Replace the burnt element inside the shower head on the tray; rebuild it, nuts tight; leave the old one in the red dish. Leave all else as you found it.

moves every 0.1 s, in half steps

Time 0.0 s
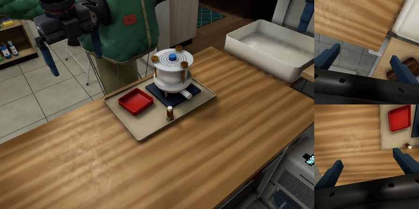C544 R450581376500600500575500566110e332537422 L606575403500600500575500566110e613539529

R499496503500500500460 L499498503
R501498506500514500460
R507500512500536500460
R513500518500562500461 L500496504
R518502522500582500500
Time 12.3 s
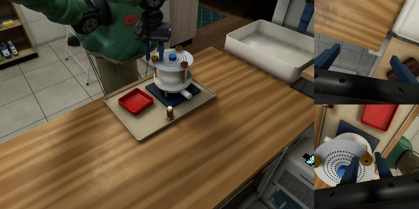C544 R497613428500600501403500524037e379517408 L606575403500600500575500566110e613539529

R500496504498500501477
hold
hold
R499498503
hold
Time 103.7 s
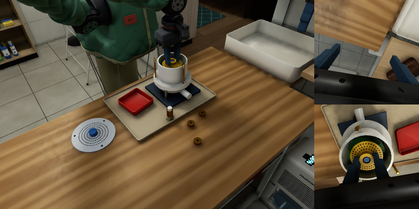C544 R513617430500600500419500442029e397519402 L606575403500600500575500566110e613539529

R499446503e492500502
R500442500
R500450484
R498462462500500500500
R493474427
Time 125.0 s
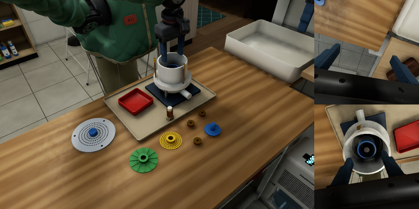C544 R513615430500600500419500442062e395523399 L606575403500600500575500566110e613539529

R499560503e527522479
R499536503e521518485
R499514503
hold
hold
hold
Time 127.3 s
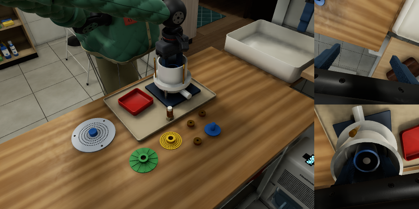C544 R513628430500600500419500442051e400527396 L606575403500600500575500566110e613539529

R499480503e501508495
R499460503
R501428502
R501404502e483480515
R500388504e480478517
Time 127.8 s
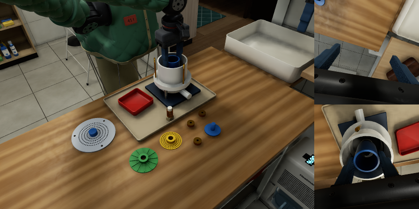C544 R513615430500600500419500442051e396524399 L606575403500600500575500566110e613539529

R500388504e484476519
R501408502500500500500e490482515
R504432495
R514458477
R526470454
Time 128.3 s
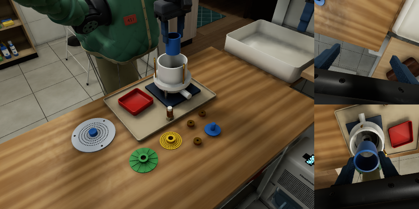C544 R514594428500600500419500442051e392519403 L606574404500600500575500566110e613539529

R542488426e539516479
R553500405e551524472
R557514398e559526469
R560522394e564528471
R558528395e567530471
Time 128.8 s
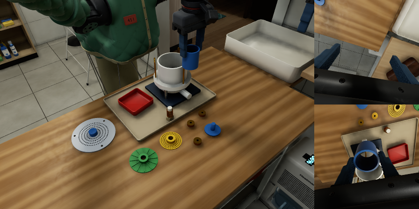C544 R527595403500600501419500442051e402523398 L606575403500600500575500566110e613539529

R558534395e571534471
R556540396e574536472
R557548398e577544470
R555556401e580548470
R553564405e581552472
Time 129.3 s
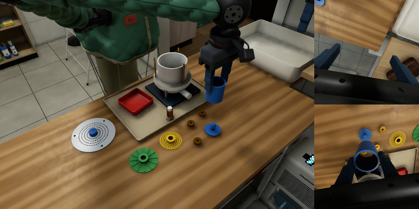C544 R542607376500600501419500442051e417531392 L606575403500600500575500566110e613539529

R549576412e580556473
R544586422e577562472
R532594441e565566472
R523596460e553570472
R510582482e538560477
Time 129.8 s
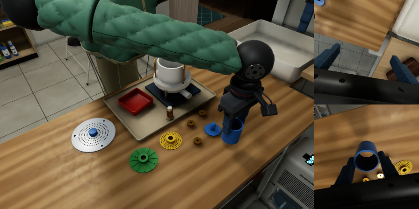C544 R552630357500600500419500442051e431544386 L606575403500600500575500566110e613539529

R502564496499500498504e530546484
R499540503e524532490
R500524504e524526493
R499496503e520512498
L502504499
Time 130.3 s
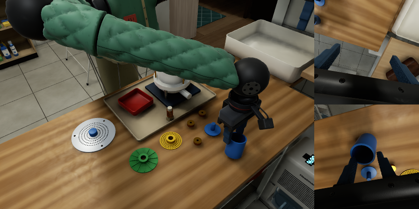C544 R552637357501600501419502442045e432549384 L606574404500600500575500566110e613539529

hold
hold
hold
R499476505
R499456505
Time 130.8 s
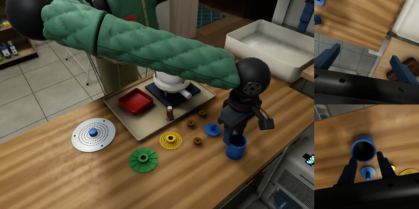C544 R552636357501600500419501442045e432548384 L606575403500600500575500566110e613539529

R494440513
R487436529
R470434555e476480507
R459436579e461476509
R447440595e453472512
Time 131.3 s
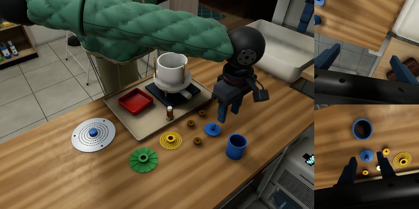C544 R547621366501600500419500442045e423539388 L606575404500600500575500566110e613539529

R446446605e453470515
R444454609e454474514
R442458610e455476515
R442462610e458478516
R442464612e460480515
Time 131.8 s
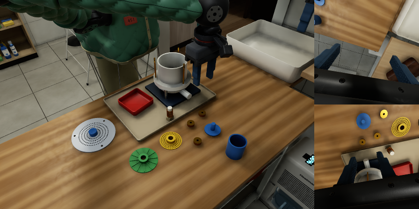C544 R532609394501600499419500442045e407530393 L606575404500600500575500566110e613539529

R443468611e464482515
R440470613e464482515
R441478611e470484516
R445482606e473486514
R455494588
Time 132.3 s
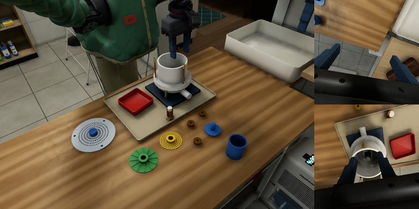C544 R517603422501600499419500442045e394524399 L606575404500600500575500566110e613539529

R468504564
R483520538
R493538519
R499562505e525528476
R499578503e531534470
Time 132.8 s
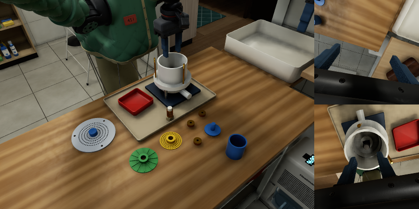C544 R512611430500600500419500442045e394525398 L606575404500600500575500566110e613539529

R501568502
R500550504
R499524505
R499506503
hold
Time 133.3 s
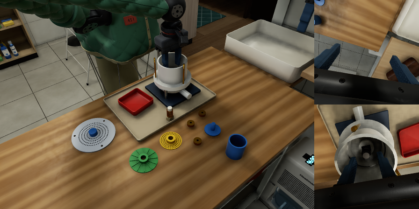C544 R512623430500600500419500442045e397527396 L606575404500600500575500566110e613539529

hold
R501514502
R504530502
R504532502e523522484
R501522502e517520485
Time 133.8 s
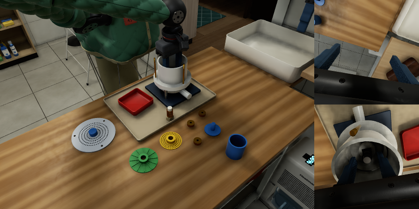C544 R513628430500600500419500442045e400529394 L606575403500600500575500566110e613539529

R498512501
hold
hold
R500496504
hold
hold
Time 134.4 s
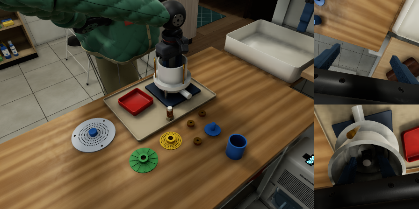C544 R513630430500600500419500442045e400530394 L606575404500600500575500566110e613539529

R499498503500500500468
hold
hold
hold
hold
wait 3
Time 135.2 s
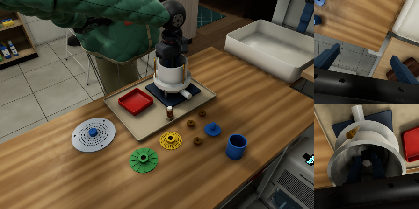C544 R513630430500600500419500442021e400530394 L606575403500600500575500566110e613539529

R501482502
R501462502
R499436503
R499414503e484484512
R500394504e482482516
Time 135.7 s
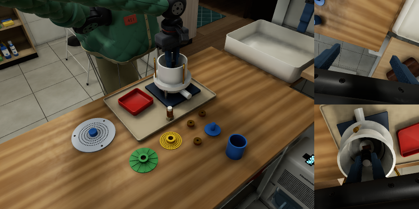C544 R513618430501600500419501442021e396526397 L606575403500600500575500566110e613539529

R500392504e485480518
R501400502e490480518
R497418499e491484512
R481438493e478496506
R461452486e459510501
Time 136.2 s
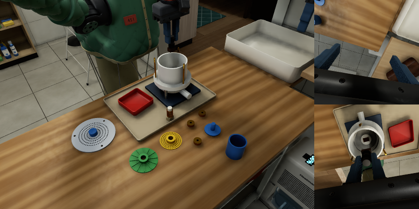C544 R511595429500600500419500442021e389521402 L606575404500600500575500566110e613539529

R437470473e435530497
R417486464e417548494
R406514456e410566491
R409538457e414574489
R419564462e426578486
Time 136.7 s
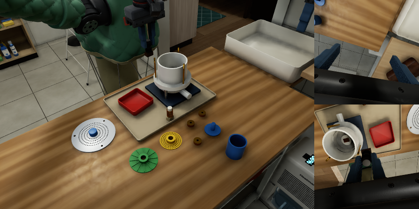C544 R490596419501600501419501442021e365535401 L606575403500600500575500566110e613539529

R433580470e442578486
R446598476e456576485
R462604483e471566483
R475604489e489554481
R485596498e500542481
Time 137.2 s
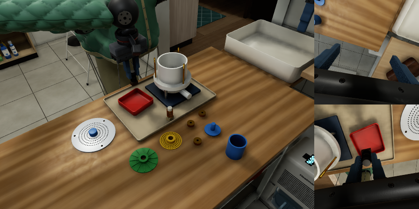C544 R478621412500600500419501442021e353553398 L606575404500600500575500566110e613539529

R491572501
R498544501
R499520503
hold
hold
